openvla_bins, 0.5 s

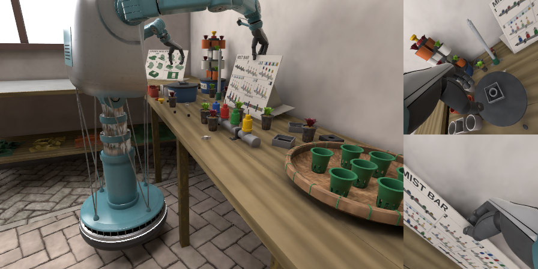R 273 -384 1199, -23 94 25, 90 11 42, 0, tips 15 39 124, 22 51 125, 7 51 125. L -155 -438 1453, -1 94 34, -82 19 -54, 49, tips 15 -15 125, 23 -79 125, 6 -79 126. Base. Camera 1078, 1 -94 -34

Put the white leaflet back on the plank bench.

130 131 130 128 128 128 0 128 128 128 128 128 128 128 128 128 128 128 128 128 128 128 133 128 128 128 128 128 128 128 128 128 128 128 128
